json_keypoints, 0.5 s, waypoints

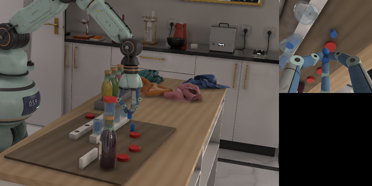R 597 -99 114, 6 -9 -99, 100 6 6, 13, tips 0 -14 146, 12 7 146, -13 8 145. Base. Camera 1070 -1643 604, -26 93 -25, 96 29 6
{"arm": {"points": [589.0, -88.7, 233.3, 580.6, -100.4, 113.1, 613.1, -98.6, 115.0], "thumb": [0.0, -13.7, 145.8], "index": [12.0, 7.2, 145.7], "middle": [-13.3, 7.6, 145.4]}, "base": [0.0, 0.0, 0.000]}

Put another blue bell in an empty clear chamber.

{"arm": {"points": [524.0, -43.4, 259.1, 517.3, -50.8, 139.1, 537.2, -52.9, 139.8], "thumb": [0.0, 0.3, 138.8], "index": [-4.9, -2.8, 134.8], "middle": [3.7, -2.5, 135.4]}}
